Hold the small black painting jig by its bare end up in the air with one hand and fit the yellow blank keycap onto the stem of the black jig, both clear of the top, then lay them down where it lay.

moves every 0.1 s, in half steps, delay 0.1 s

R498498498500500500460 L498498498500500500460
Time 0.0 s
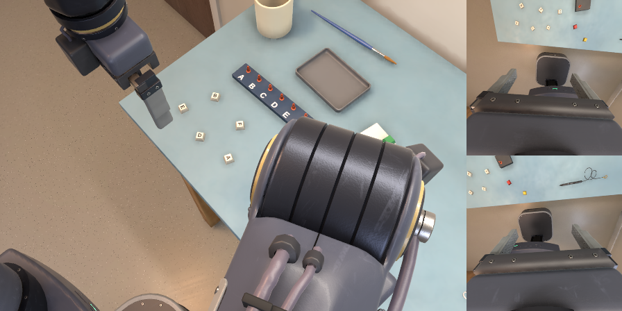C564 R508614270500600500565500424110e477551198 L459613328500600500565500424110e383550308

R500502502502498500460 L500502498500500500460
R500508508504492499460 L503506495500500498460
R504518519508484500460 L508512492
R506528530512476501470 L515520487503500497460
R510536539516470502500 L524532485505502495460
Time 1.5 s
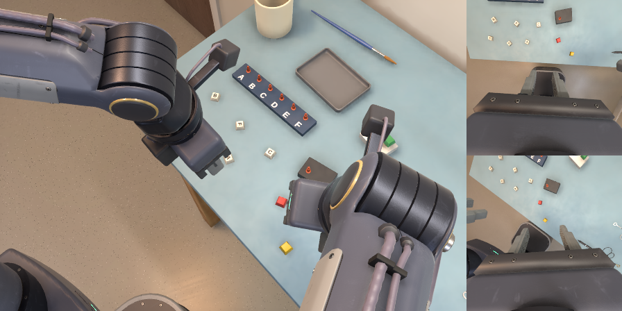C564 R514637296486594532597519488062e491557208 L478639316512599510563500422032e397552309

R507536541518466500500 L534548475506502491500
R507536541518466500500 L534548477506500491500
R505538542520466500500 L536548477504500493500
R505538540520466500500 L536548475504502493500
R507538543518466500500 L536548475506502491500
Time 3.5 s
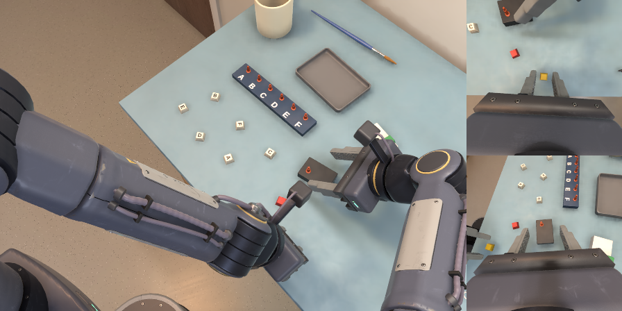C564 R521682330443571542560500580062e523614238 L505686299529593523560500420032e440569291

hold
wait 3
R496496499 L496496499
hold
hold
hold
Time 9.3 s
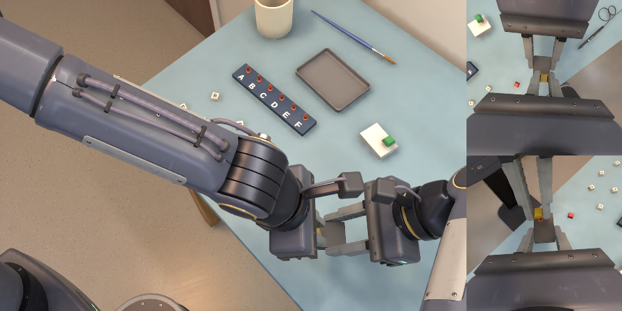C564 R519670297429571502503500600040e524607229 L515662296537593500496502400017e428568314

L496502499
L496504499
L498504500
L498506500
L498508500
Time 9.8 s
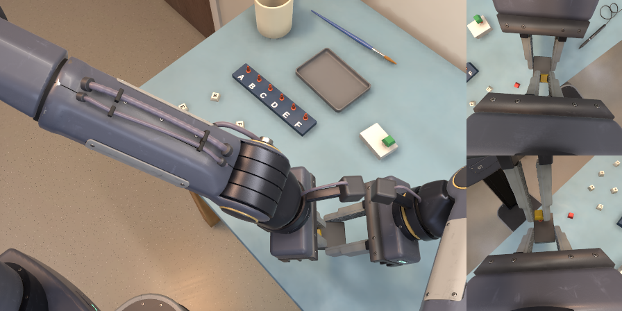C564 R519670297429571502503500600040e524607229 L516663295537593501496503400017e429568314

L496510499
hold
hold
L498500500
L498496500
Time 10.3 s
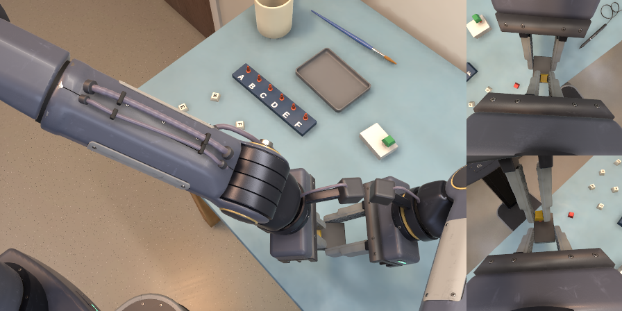C564 R519671297430571502503500600040e524607229 L516664295537593501496503400017e429569313

hold
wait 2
L498500500500500500540
L498500500500500500540
L496500499500500498540
R498496500 L496500499500500498540
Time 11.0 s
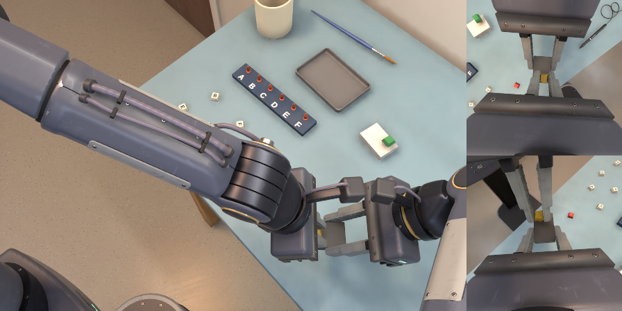C564 R519670297429571502503500600040e524607229 L516664295537593501496503400017e429569313

L498498500500500500540
L500496500500500500529
hold
L498498500
hold
hold
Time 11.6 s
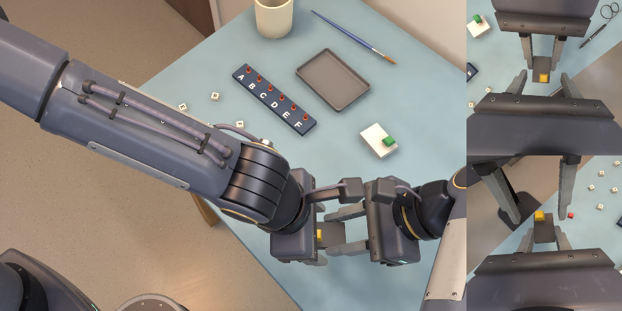C564 R519670297429571502503500600040e524607229 L516664295537593501495503400068e429568313

R498496500508500500500 L497500503492500500500
R498496502516500500500 L497502505484500500500
R500496502527500498500 L495506511475500501500
R498494502535500500500 L494506509469500499500
R498492502539500500500 L494506509467498501500
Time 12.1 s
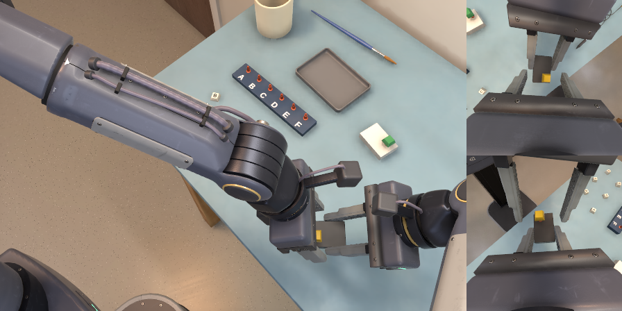C564 R520670297430570512503486599040e525606225 L515665297537592489496490401068e428571319

R498494502539500500500 L495506505467500501500
R500494502539500499500 L498506502465500500500
R500494502539500499500 L497506497465500500500
R498494502539500499500 L497506493465500500500
R498494502539500500500 L498508489465500500500
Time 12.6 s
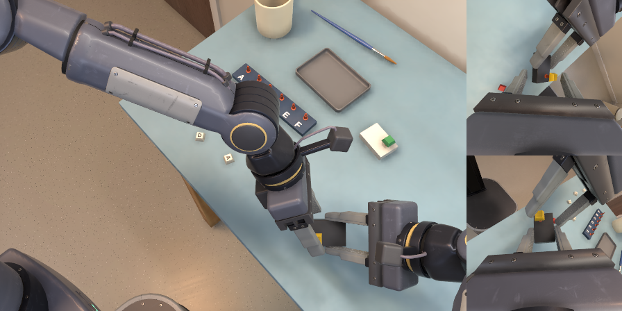C564 R520669298431562536503452588040e529607211 L515667297536585462496460408068e424583335

R498494500539500500500 L499510487465498500500
R498494500537500500500 L497510485467498501500
R498494500531500499500 L497508485473500500500
R498494500525500499500 L498508489479500501500
hold
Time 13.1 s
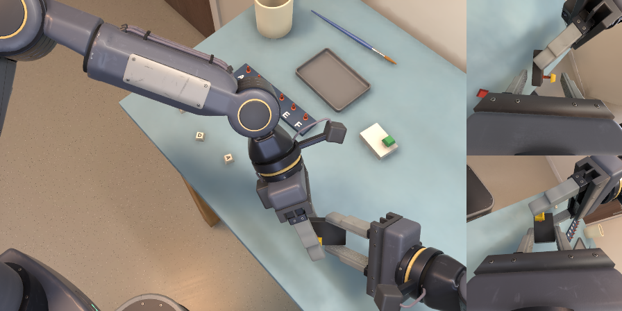C564 R520668298431549554502427569040e531615199 L515669294536572440497437423068e423597346

L498500498496500499500
hold
hold
R498498500502500500500 L498500502500500500460
L500500502500500500460
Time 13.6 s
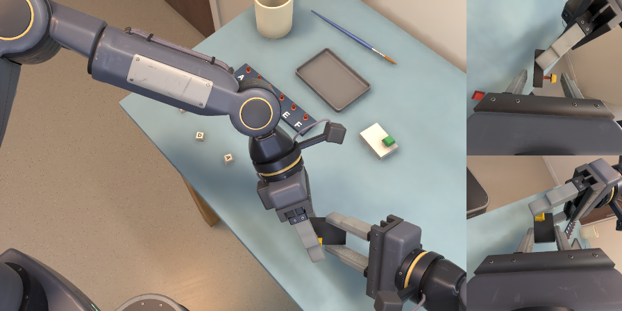C564 R520668298431547555502425566040e531616197 L515670294536570438497434425068e423600347

L500500500500500500460
L498498500500500500460
L496498499500500500460
L498500502500500500461
R498496500
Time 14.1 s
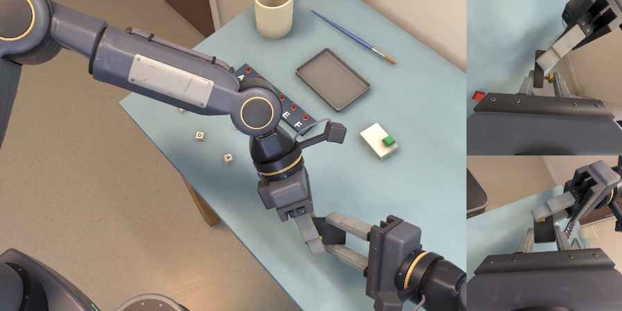C564 R520668298431546556502424565040e531617197 L515670294536569437498434425036e423600347

hold
hold
L496498499500500500533
hold
hold
L498500500
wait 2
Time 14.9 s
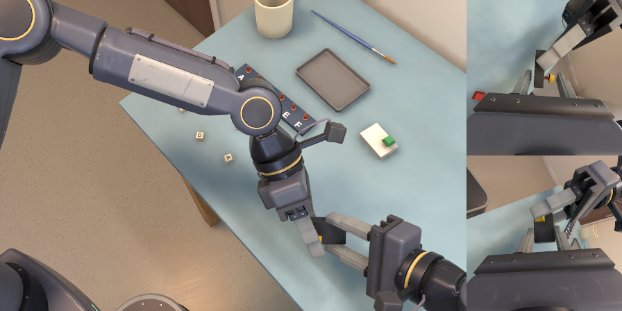C564 R520668298431546556502425566040e531616197 L515670294535569437498434425058e423600347

hold
hold
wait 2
R498498500492500500500 L498494502506500499500
R498500500484500500500 L495492505515500499500
R496500499473500500500 L494488509525500499500
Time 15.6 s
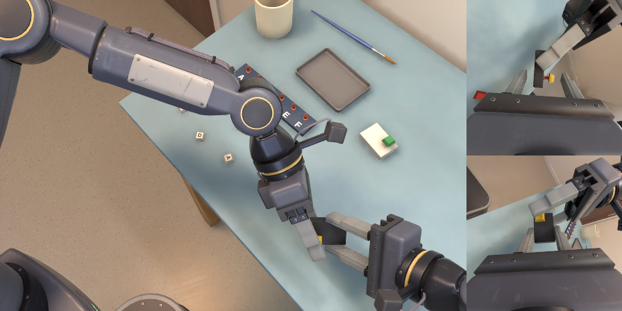C564 R520668299431548554502427568040e531616198 L515669294536571439497436423069e423600347

R497500497465500500500 L495490511531500499500
R498498498461500501500 L496490509533500499500
R498500498461500501500 L496492509533500499500e507450461
R498500498461500501500 L496492507533500499500e510452457
R498500498461500501500 L499494506533500497500e511452451
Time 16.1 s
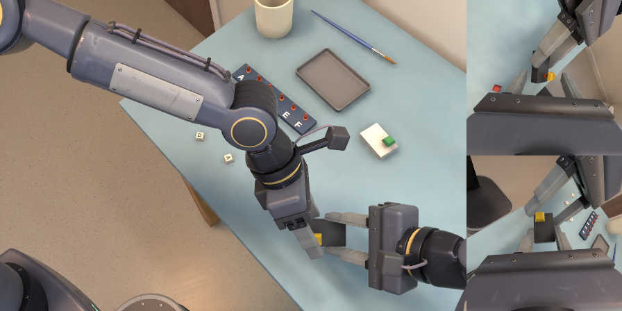C564 R520669298430562536503452588040e529608208 L514668297536585461497459409069e424586338

R498500498461500501500 L498494500535500498500
R497502495461500500500 L498496498535500500500
R497500495463500500500 L499494494533500499500
R497500497463500502500 L500494492531498499500
R497500497469500501500 L498494491527500500500
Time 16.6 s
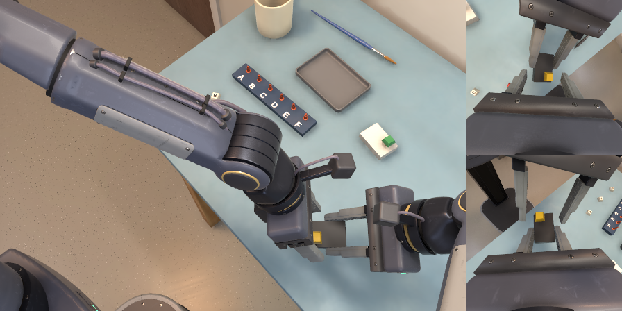C564 R520670297430570512503486599040e526605222 L515667297537592488497488401069e427574323

R496498499477500501500 L497496493520500500500
R498498498
R498498500496500501500 L498498498504500499500
hold
hold
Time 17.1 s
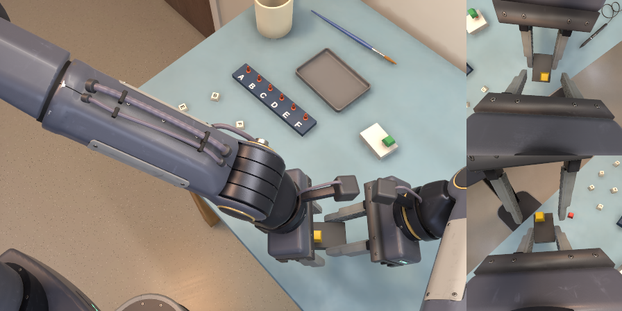C564 R520670297429570502503500600040e524607229 L515666296538593499497500400069e429569314

L496498499500500500460
L498498500500500502460
L498498500500500502460
hold
L498498500500500500460
L498498500500500500461
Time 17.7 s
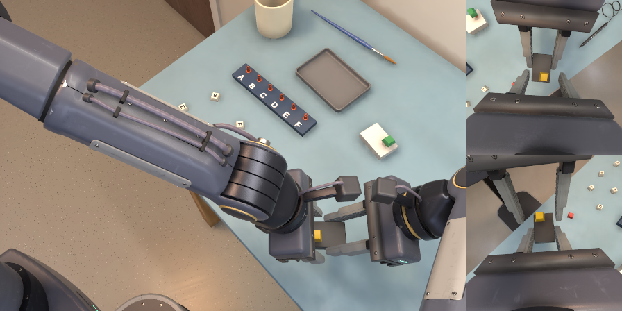C564 R520670297429570502503500600040e524607230 L515666296537593499497500400052e429569314

hold
hold
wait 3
L498496500
L498494500
hold
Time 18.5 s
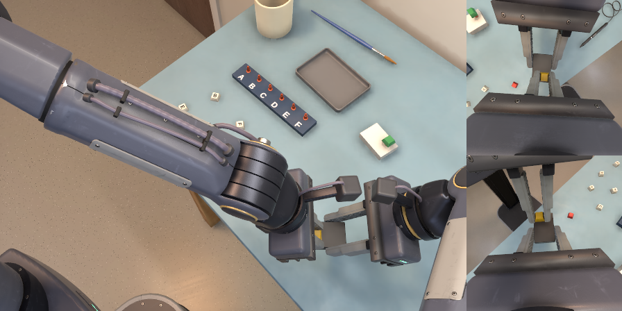C564 R520670297429570502503500600040e524607230 L515666296536593499497500400017e429569314

hold
hold
L498496498500500498527
hold
hold
hold
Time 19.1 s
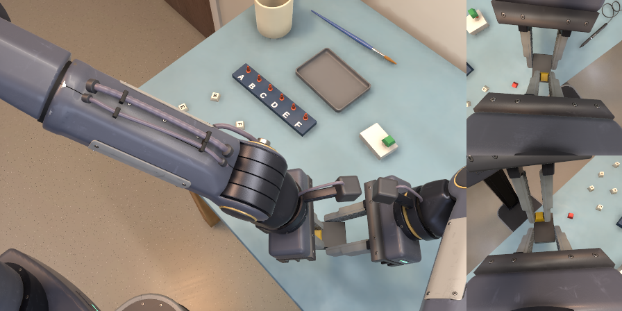C564 R520670297429570502503500600040e524607230 L515666296537593499497500400017e429569314

hold
hold
hold
hold
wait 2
L484484500
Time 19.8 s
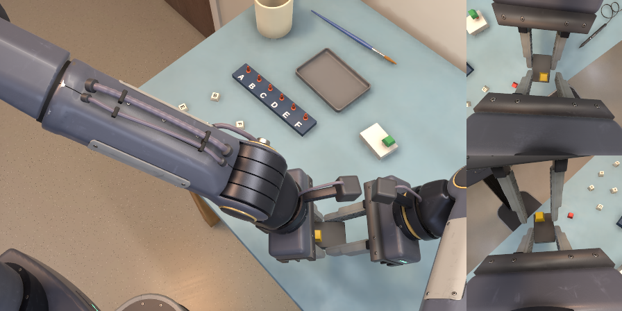C564 R520670297429571502503500600040e524607230 L515665295537593499497500400044e429569314

L469468503
R496498507500504500500 L443456510
R498502520500512500500 L420454517
R497508540500522500500 L403458523
R498512555500532500500 L402466525
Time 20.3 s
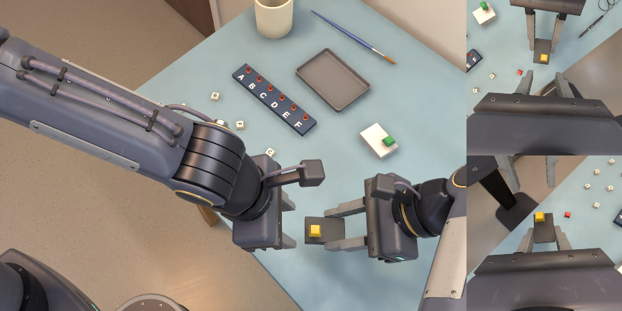C564 R520671300429570506509500600040e524607230 L502657298537593499497500400044e418562315

R498514563500538500500 L419474521
R500514566500540500500 L443482516
R501514568500540500500 L470492508
R501514568502540500500
R500520564502536500500 L498498500
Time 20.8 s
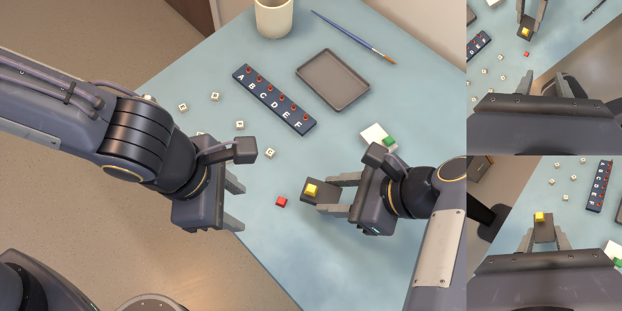C564 R520675317436571529541500591040e524609233 L487652302537593499497500400044e400556316

R499528557500532500500 L498498500
R500540547500522500500
R501550533500512498500
R500550518
R498536508502502500500
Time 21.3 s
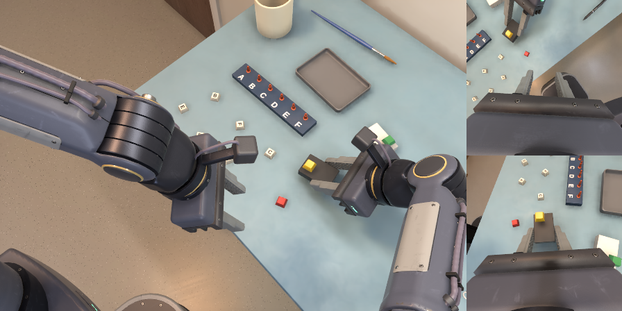C564 R520686329443571541559500581040e523615238 L487652302537593499497500400044e400556316

R500520502
R498508500
R498500500
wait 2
R496500499500500500522
hold
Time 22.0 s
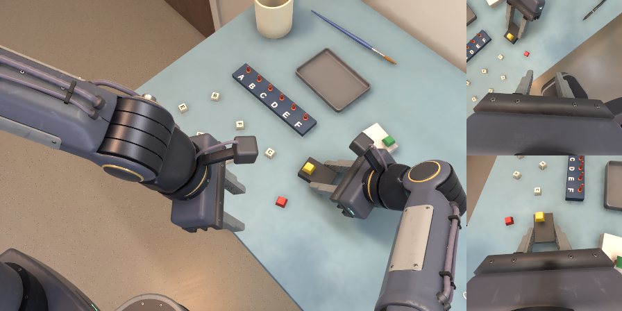C564 R520690330443571542559500580040e523619239 L487652302537593499497500400044e400556316

hold
hold
hold
hold
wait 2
R503486495
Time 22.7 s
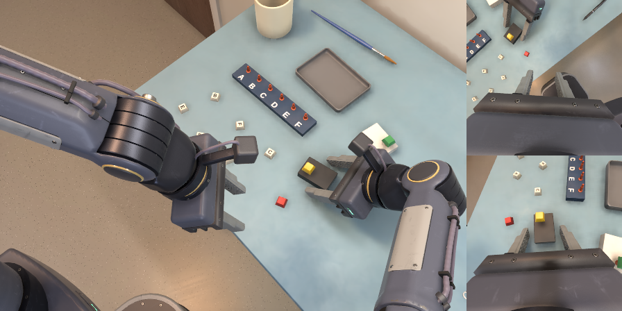C564 R520690330443570542559500580062e523619239 L487652302537593499497500400044e400556316

R508472492
R518450485
R522434482
R530418476
R535412473
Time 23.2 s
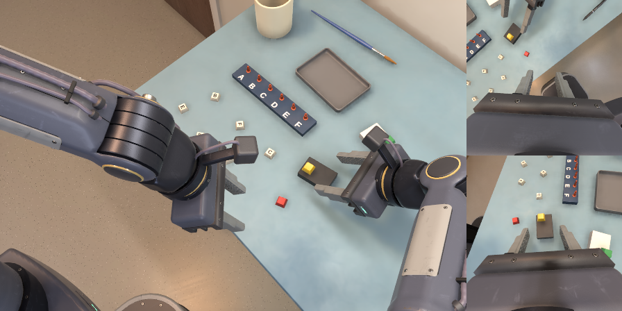C564 R524679327443570542559500580062e523614237 L487652302537593499497500400044e400556316

R530426476
R520446482
R508470490
hold
hold
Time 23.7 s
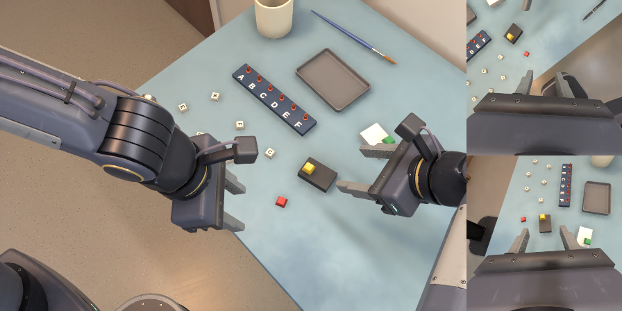C564 R530665323443571542559500580062e523606233 L487652302537593499497500400044e400556316

hold
hold
hold
hold
hold
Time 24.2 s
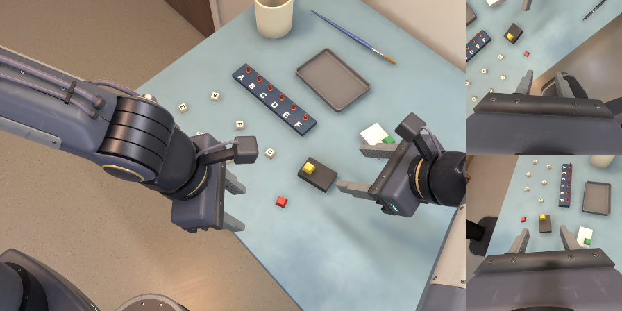C564 R530665323443570542559500580062e523606233 L487652302537593499497500400044e400556316

hold
hold
hold
hold
hold
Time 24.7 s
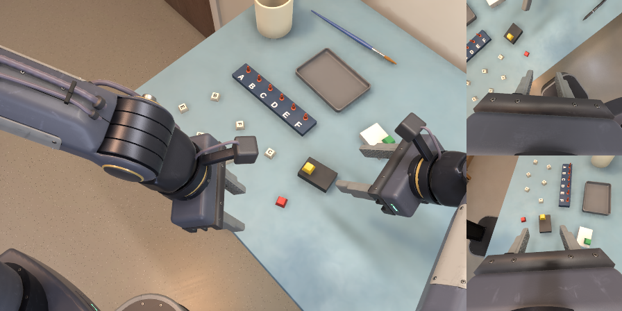C564 R530665323443570542559500580062e523606233 L487652302537593499497500400044e400556316

done
